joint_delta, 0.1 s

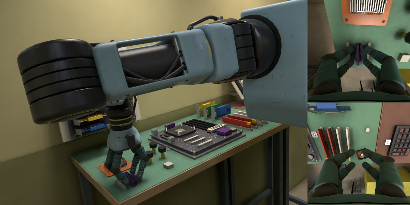R joints 99 82 -96 123 -87 92 -49, 385 -325 126, 0 0 -100, 0 -100 0, 16, tips 19 -16 131, 19 16 131, -19 16 131, -19 -17 131. L joints 82 90 -99 132 -101 77 -47, 333 329 24, 0 0 -100, 0 -100 0, 24, tips 19 20 131, 19 -20 131, -19 -20 131, -19 20 131. Torso joints 687. Base. Camera -227 592 350, 82 -54 -22, -57 -82 -11

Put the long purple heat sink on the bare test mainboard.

Rt500500500i500501500m500500500r500501500 L500500500500500500500490t500495500i500505500m500505500r500495500 B500500500
